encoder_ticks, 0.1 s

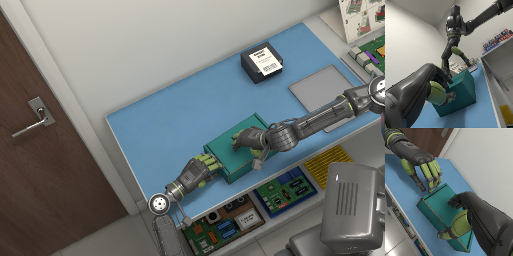R joints 106 15 -98 107 65 -66 72, 455 78 948, 5 2 -100, 87 48 6, 77, tips 15 0 125, 21 92 126, 4 92 125, -12 94 122, -28 95 107. L joints 18 38 -1 99 120 -70 -64, 458 186 927, 22 -75 -62, -18 59 -79, 15, tips 15 -29 124, 21 -64 125, 4 -54 121, -12 -65 122, -27 -67 109. Torso joints 334. Base. Camera -217 365 2231, 55 -11 -83, -38 -92 -13
3252,2219,932,3268,2785,1302,2872,77,15,0,125,21,92,126,4,92,125,-12,94,122,-28,95,107,2251,2484,2041,3171,3408,1257,1324,15,15,-29,124,21,-64,125,4,-54,121,-12,-65,122,-27,-67,109,334,0,0,2048

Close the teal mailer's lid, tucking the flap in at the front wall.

3274,2270,933,3298,2750,1299,2887,59,15,10,124,21,82,125,4,81,125,-12,83,122,-27,84,109,2284,2556,2047,3241,3400,1270,1441,16,15,-28,125,21,-64,125,4,-59,123,-12,-66,122,-27,-67,109,334,0,0,2048
